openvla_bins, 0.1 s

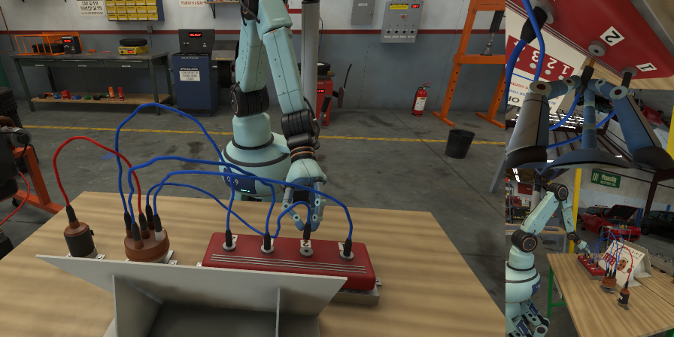R 132 123 671, 6 92 -38, 100 -6 1, 7, tips 0 -23 146, 6 1 147, -4 2 146. Base. Camera 555, -1 -90 -44

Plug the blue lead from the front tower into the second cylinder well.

128 129 128 128 128 128 27 128 128 128 128 128 128 128 128 128 128 128 128
